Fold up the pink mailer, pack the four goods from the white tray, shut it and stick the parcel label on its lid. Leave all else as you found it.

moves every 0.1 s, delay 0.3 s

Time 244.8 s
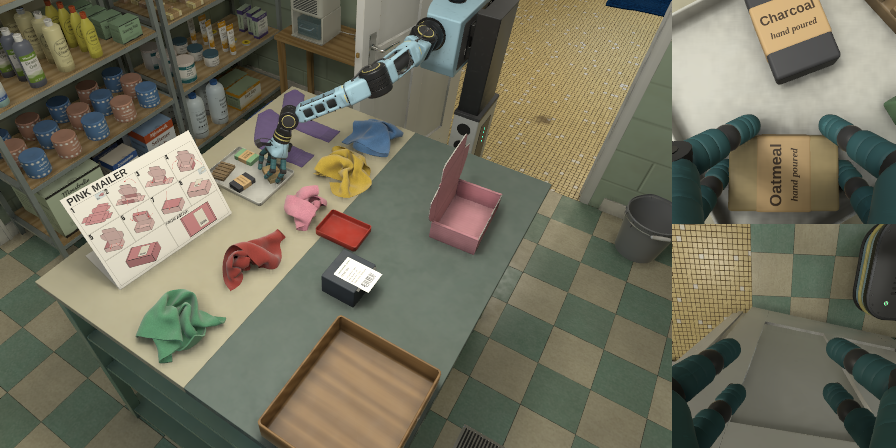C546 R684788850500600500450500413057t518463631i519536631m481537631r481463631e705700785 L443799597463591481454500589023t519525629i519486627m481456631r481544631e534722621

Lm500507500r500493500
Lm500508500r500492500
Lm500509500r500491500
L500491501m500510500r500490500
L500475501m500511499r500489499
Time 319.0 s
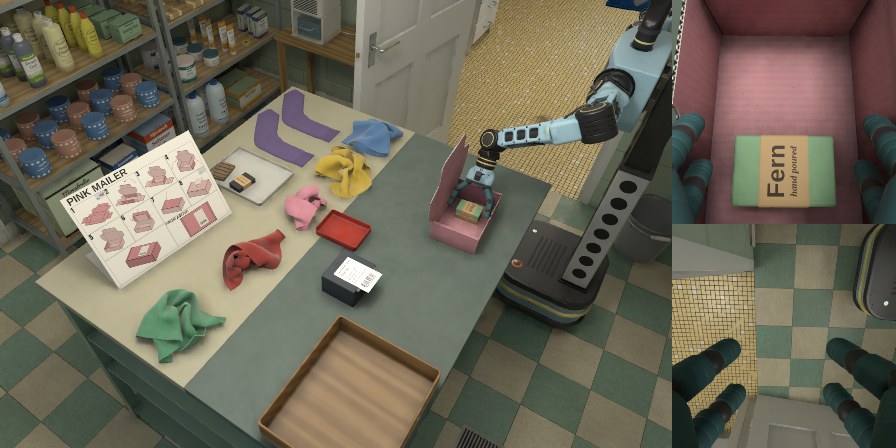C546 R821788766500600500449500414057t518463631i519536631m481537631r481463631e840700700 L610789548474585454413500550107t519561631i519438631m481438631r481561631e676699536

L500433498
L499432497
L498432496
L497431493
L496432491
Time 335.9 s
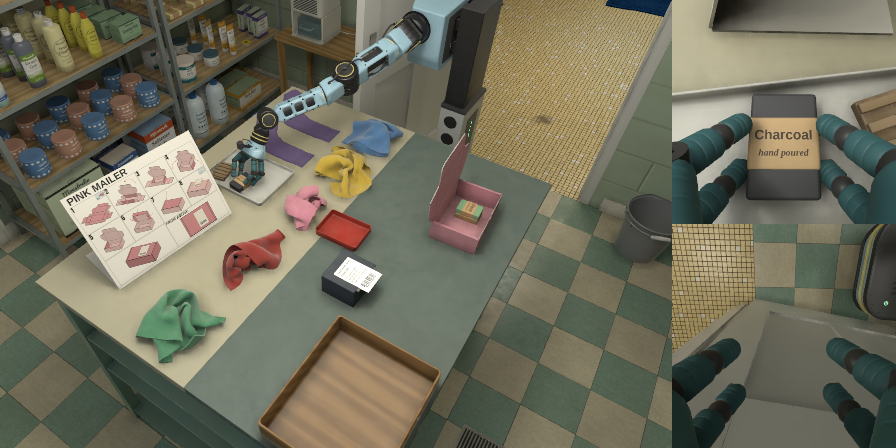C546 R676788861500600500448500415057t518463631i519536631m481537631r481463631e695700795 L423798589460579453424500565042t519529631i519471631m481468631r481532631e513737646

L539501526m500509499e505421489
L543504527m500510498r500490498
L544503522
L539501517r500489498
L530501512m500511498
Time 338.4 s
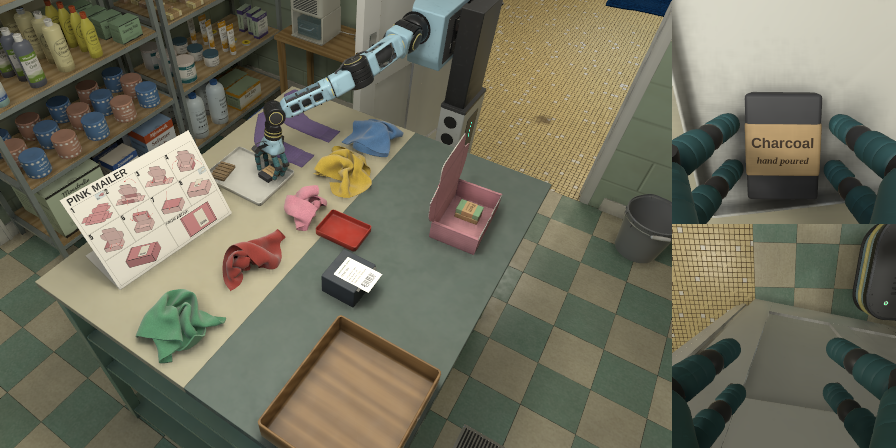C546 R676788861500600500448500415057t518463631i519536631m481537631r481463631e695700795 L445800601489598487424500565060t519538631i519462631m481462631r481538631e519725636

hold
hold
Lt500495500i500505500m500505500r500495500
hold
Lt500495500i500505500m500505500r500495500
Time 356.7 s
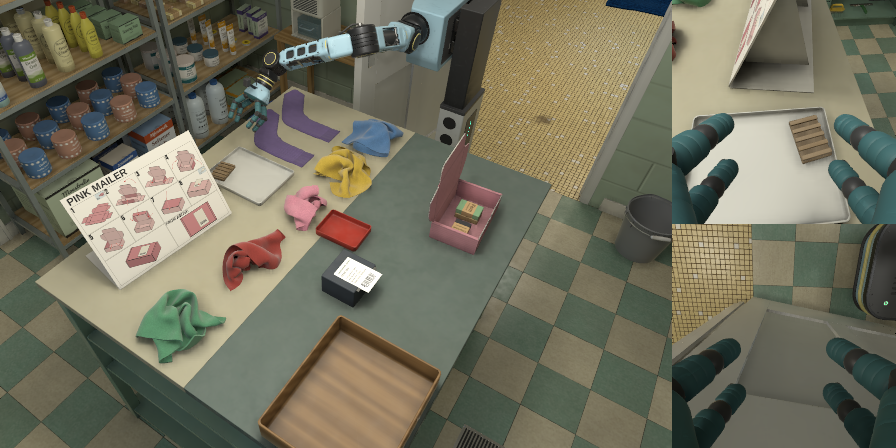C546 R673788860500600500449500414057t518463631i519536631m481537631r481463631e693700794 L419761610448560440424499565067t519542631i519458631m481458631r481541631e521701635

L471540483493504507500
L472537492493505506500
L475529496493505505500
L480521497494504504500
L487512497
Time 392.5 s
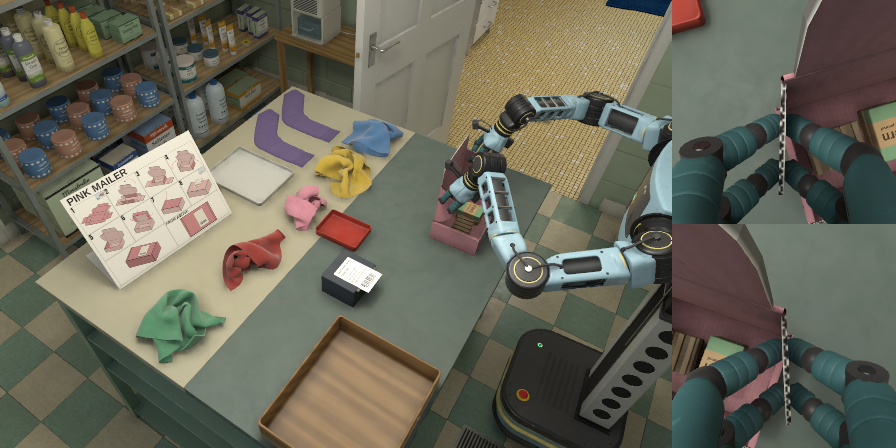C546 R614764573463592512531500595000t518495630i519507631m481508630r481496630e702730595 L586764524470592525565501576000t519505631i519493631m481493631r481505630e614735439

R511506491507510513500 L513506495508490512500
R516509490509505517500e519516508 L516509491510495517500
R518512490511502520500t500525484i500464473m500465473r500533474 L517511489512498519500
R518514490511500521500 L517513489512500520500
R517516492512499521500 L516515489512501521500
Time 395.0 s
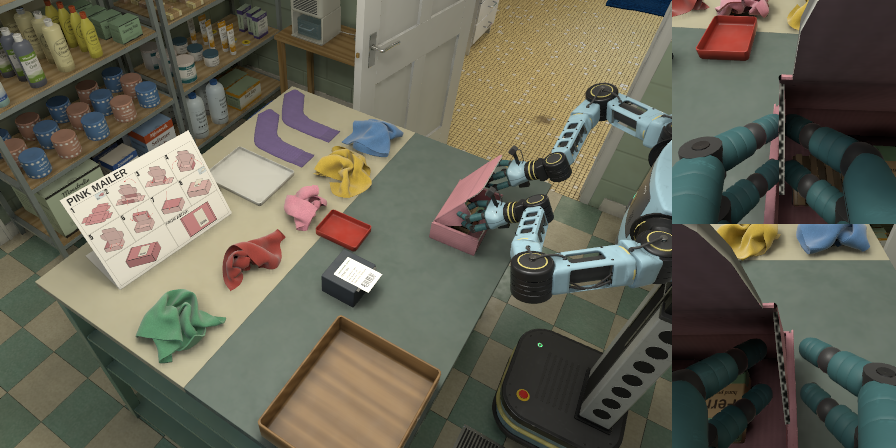C546 R624774565427554542551502586026t518478631i519520631m481522631r481481631e711726600 L598774520427555540548499588000t519505631i519493631m481493631r481505630e612727428

R509493495501499500500
R519486490
R525481486501498499500
R526481486501499499500
R522485493
R518490504t500497500i500503500m500503500r500496500
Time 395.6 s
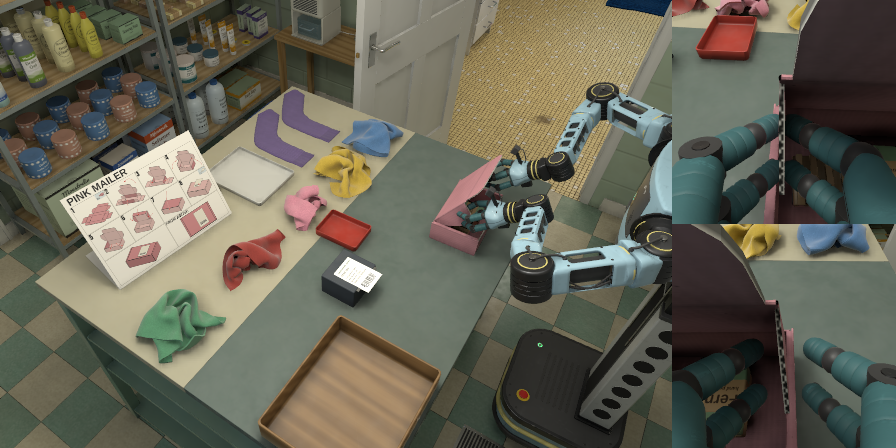C546 R627771563427554541550501587026t518479631i519521631m481521631r481480631e712725601 L598774520427555540548499588000t519505631i519493631m481493631r481505630e612727428

R515495513
R514498518500501500500i500503500m500503500
R514499521494507502500
R515499524485515504500
R513494525474525507500e523497505
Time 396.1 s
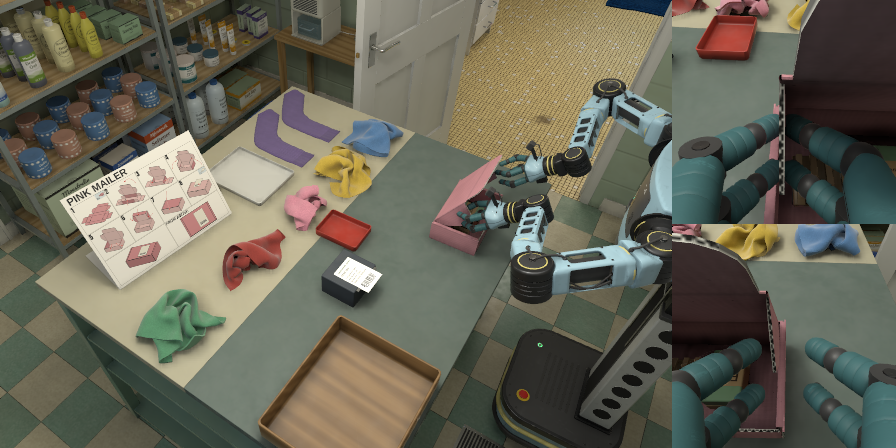C546 R635766563427555541549500587031t518476631i519523631m481523631r481477631e719723603 L598774519427555540548499588000t519505631i519493631m481493631r481505630e612727428

R511487525465534509500
R505478519460540510500
R499472511458542510500
R494468505457542510500
R492466501457542511500
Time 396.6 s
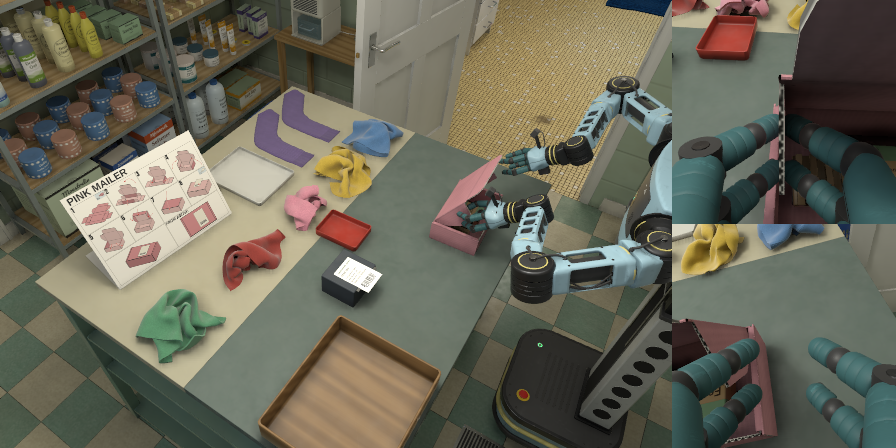C546 R641763575437564543574534558032t518476631i519524631m481524631r481476631e728722606 L598774520427555540548499588000t519505631i519493631m481493631r481505630e612727428

R492467501458541511500 Lt500476485i500537471
R493468499460539510500e492493499
R489477490471529507500
R484487477484516504500
R477496461
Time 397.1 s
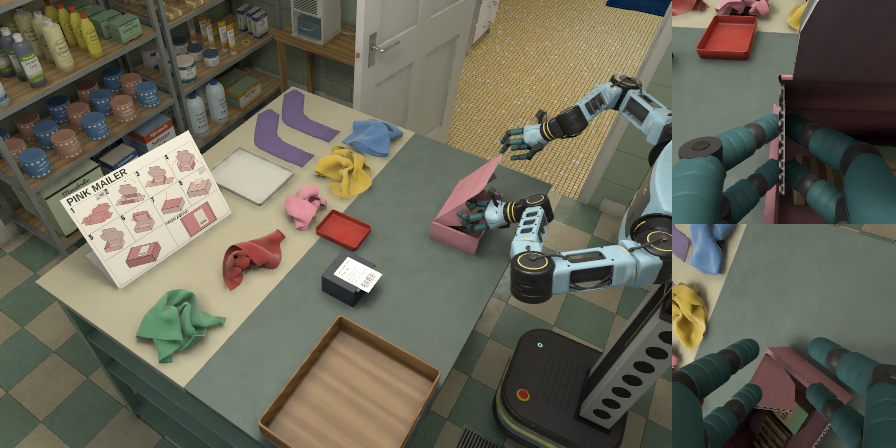C546 R638752576449579534580558486032t518476631i519524631m481524631r481476631e724720605 L598774519427555540548499588000t519505631i519493631m481493631r481505630e612727428

R472500451
R469500445
R468501443
R471501447
R474501453t500504500i500496500m500496500r500503500
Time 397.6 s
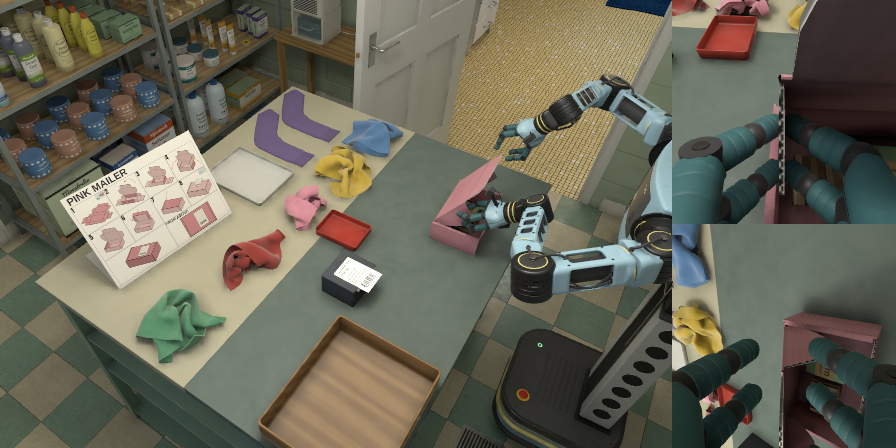C546 R630748563451583527572556459032t518476631i519524631m481524631r481476631e707719599 L598774520427555540548499588000t519505631i519493631m481493631r481505630e612727428

R483500467t500505500i500494500m500495500r500504500
Rt500505500m500495500r500504500
R498499494t500505500i500494500m500495500r500504501
Rt500505500i500494500m500495500r500504501
Rt500505500i500494500m500495500r500505500
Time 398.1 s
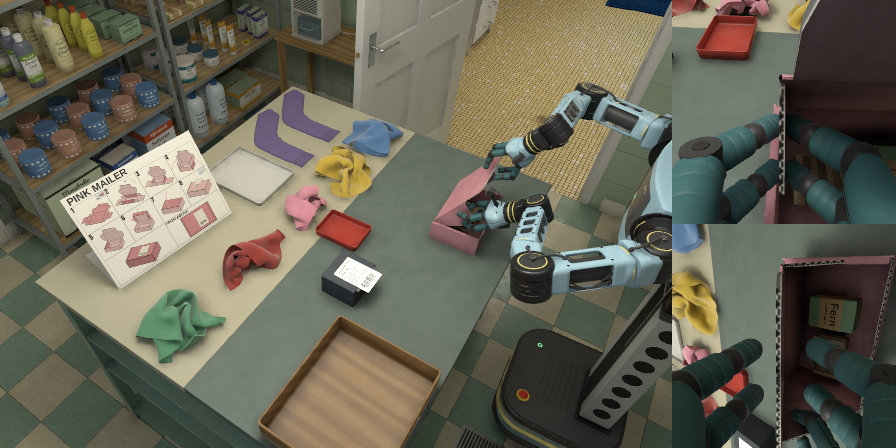C546 R619748543452583528572556459023t518480631i519520631m481520631r481479631e691718587 L598774519427555540548499588000t519505631i519493631m481493631r481505630e612727428

Rt500505500i500494500m500495500r500506500
Rt500505500i500494500m500495500r500506500
Rt500505500i500494500m500495500r500505500
Rt500501500i500494500m500495500r500506500
Rt500499500i500494500m500495500r500506500
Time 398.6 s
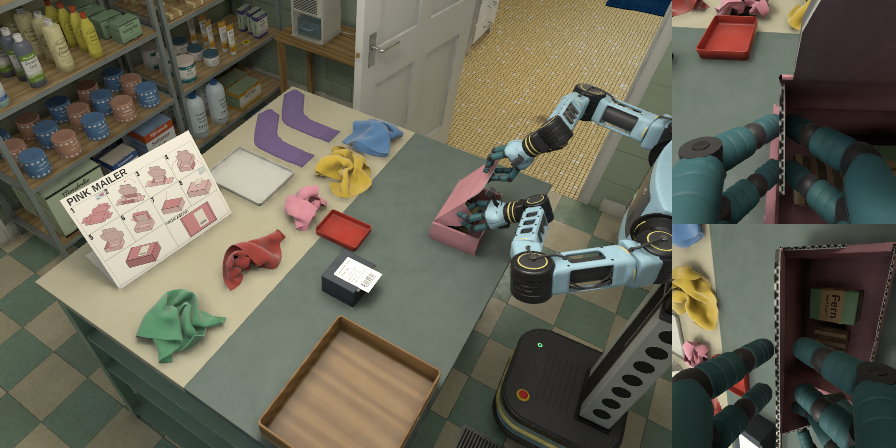C546 R618748543451583527572556460008t518487631i519512631m481514631r481485631e691718587 L598774519427555540548499588000t519505631i519493631m481493631r481505630e612727428

Rm500495500r500503500
Rt500501500i500498499m500497500r500502499
Rt500510496i500486493m500489494r500515493
Rt500519490i500473482m500476484r500529483
Rt500525484i500463470m500466473r500539471
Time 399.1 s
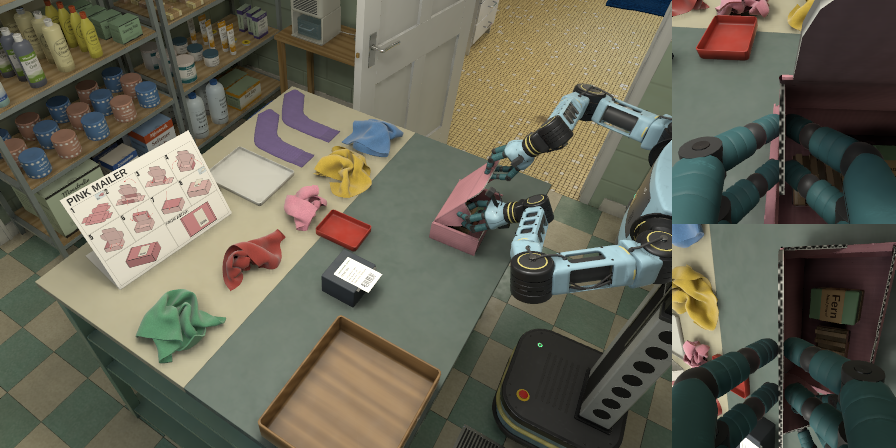C546 R618748543451583527572556460001t518489631i519506632m481507631r481489632e691718587 L598774519427555540548499588000t519505631i519493631m481493631r481505630e612727428

Rm500468475r500537472
Rt500523486
Lt500476486m500537471r500467474
R502499500500500500500
hold
R503501499503500505500
R507505497510500516500
R511510495516500527500e506500505 Le500501500
R513514493518500531500e503493503
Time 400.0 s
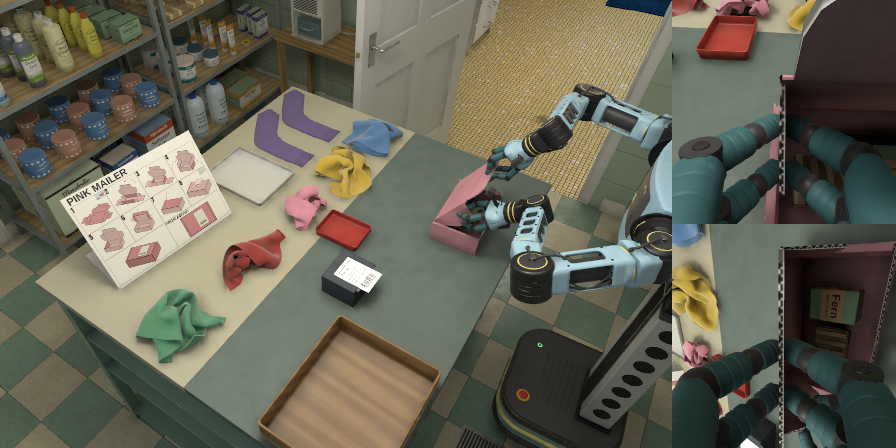C546 R618748543450582528572557460000t518492630i519505631m481504630r481492631e691719588 L598774519427555540548499588000t519505631i519493631m481493631r481505630e612727428

R513516493517500530500e498487499
R511517494514500526500e492488492
R509517495512500521500e488489488
R507517496510499517500e487487487
R505513498507499511500e489485488 Lt500485492i500525485m500525485r500478486
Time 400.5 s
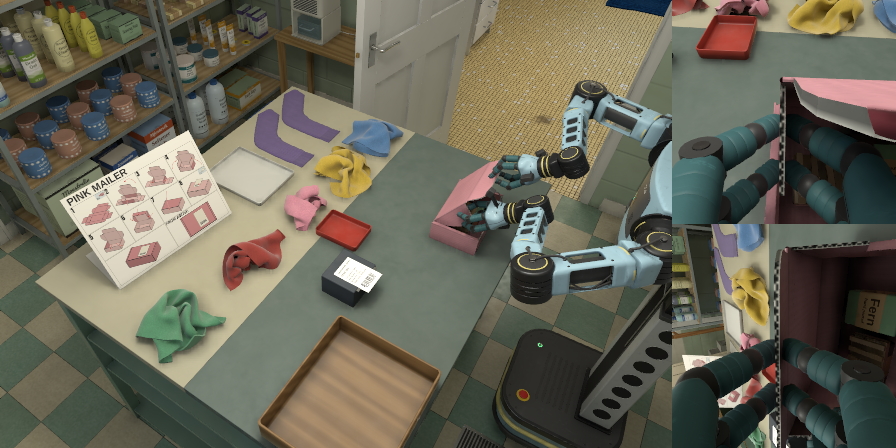C546 R622752542424549543542587476000t518492630i519504630m481504629r481492631e691716588 L598774519427555540548500588000t519505631i519493631m481493631r481505630e612727428

R502504500503499504500e495484493 Lt500497499i500505498m500505498r500496498
R501497500500500499500e499485497 L504495497t500502500i500498500m500498500r500502500
L513488492500501500500t500503500i500496500m500496500r500503500
R501497500499500498500 L522482488t500508499i500492499m500493499r500508500
R501499500 L527481485499501500500t500514499i500486499m500487499r500513500
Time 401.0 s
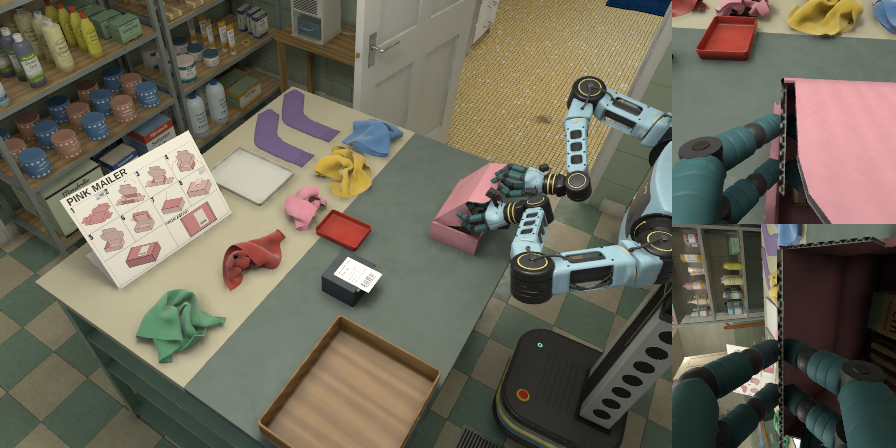C546 R623755541417532546528595484000t518492630i519504630m481504629r481492631e688710584 L598774519426554540548499588000t518508632i519492631m481491632r481507630e612727427

L523483484t500511500i500490500m500487499r500511501
L512489484m500494499
L499493479498500499500t500501500m500499500
L487497470496500495500m500502500
L479498461493500490500r500501500
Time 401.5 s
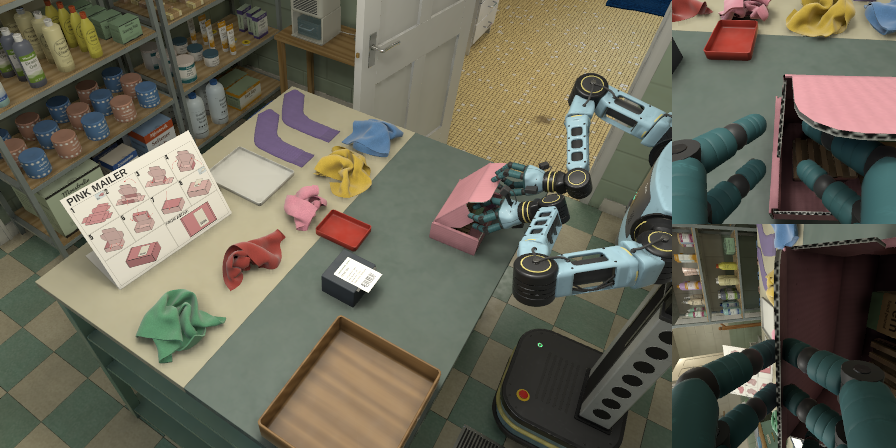C546 R623755541418534546530594483000t518492630i519504630m481504629r481492631e688709584 L606767514427554541549500587025t518521631i519479631m481477631r481519631e612725424

L473500455491499484500
L469498460491501480500t500510500i500490500m500491500r500511500
L464491478497506477500t500522500i500478500m500479500r500522500
L459484500504511476500t500530500i500470500m500470500r500531500
L452481521511516473500
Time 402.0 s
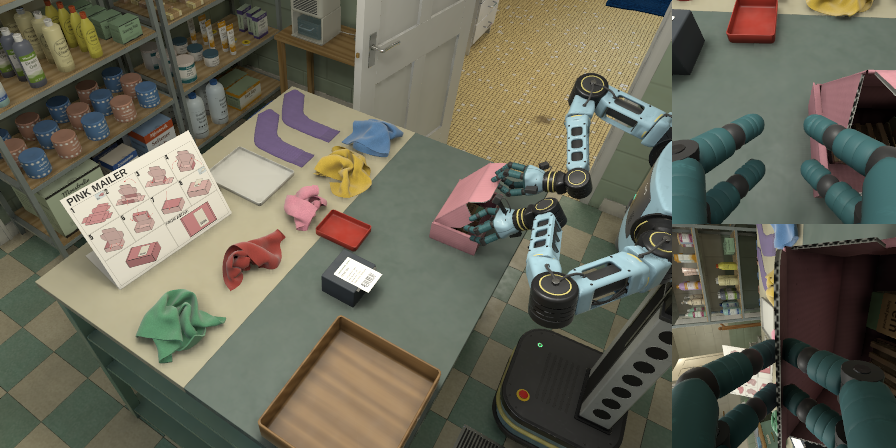C546 R623755541418534546530594483000t518492630i519504630m481504629r481492631e688709584 L596767497439571535550500587036t518527631i519474631m481474631r481526631e618720404

Re500499500 L447483535515518470500r500514499e490494519
Ri500465472m500469476r500537471 L446490546517519469500
L450496552517519470500
L458503554517518471500m500499500
L467507555516517473500
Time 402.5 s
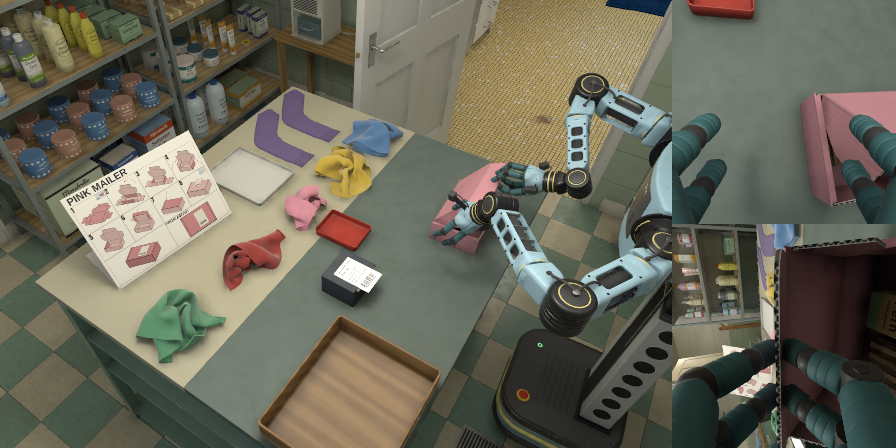C546 R623755541418534546530594483000t518492630i519504630m481504629r481492631e688709584 L579762505477581554560468573089t518553631i519448631m481448631r481552631e618717404

L485513558514515477500
L502519563511512481500
L521523564507508488500
L534525562
L542526558
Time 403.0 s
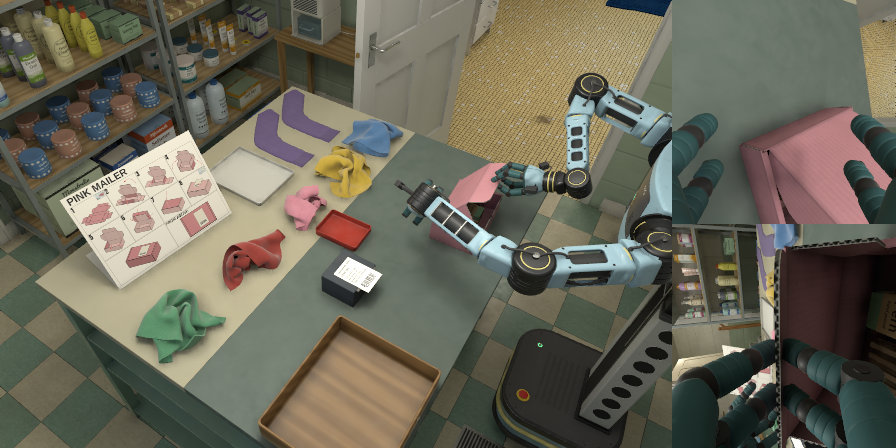C546 R623755541418534546530594483000t518492630i519504630m481504629r481492631e688708584 L567765531524567571555431547090t518553631i519447631m481447631r481553631e612725438

L545526554
L545526544
L541524533
Rm500470477 L535521520
L528516511
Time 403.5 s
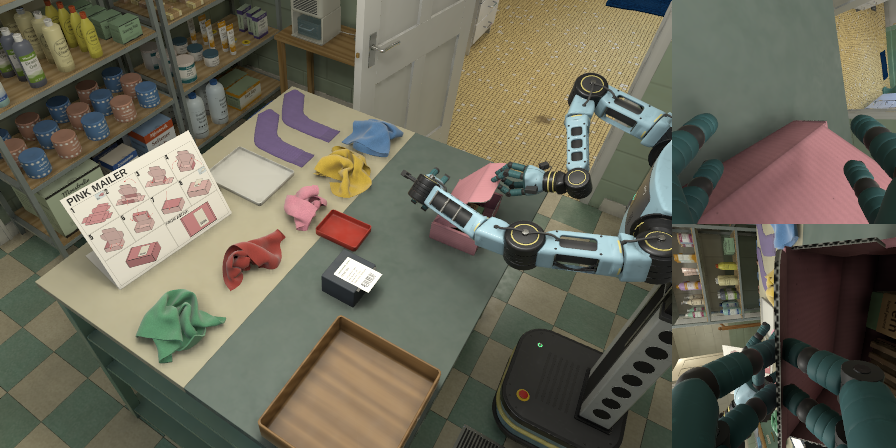C546 R623755541418534546530594483000t518492630i519504630m481504629r481492631e688708584 L582775554527565571554428544090t518553631i519447631m481447631r481553631e615731455

L518510505
hold
hold
hold
hold
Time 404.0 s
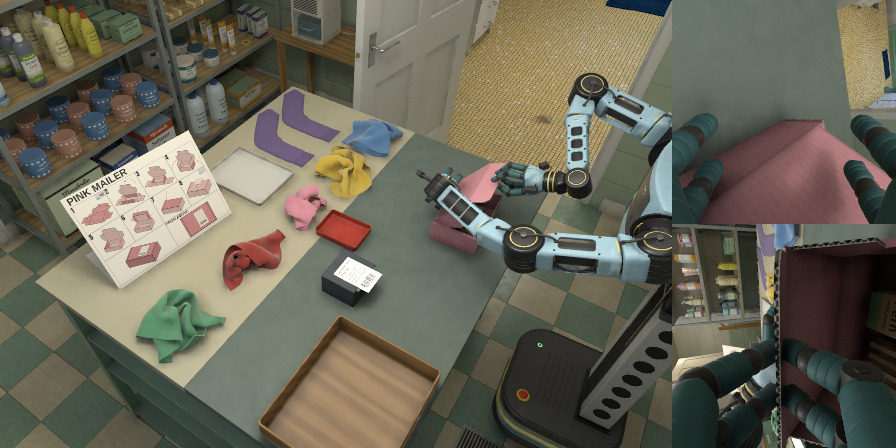C546 R623755541418534546530594483000t518492630i519504630m481504629r481492631e688708584 L590781558527565571554429544090t518553631i519447631m481447631r481553631e616734454

hold
hold
L502499501
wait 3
R503507499503500504500e494499493
R505513498505500508500e489498488
